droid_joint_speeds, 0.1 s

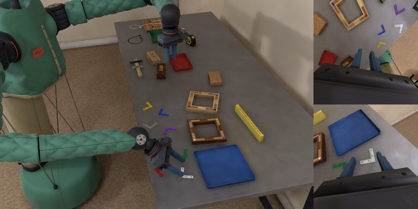R joints 83 52 -95 91 -129 37 45, 993 -320 34, 74 19 -64, 25 -97 0, 62. L joints 99 37 -87 98 98 -97 29, 796 116 248, 0 0 -100, -55 -83 0, 23. Torso joints 609. Camera 1248 -1109 953, -32 73 -60, 93 37 -4

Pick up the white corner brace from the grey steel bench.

[-0.06, -0.01, 0.01, -0.04, -0.04, -0.04, 0.01, 0.44, 0.00, 0.00, 0.00, 0.00, 0.00, 0.00, 0.00, 0.79, 0.000]
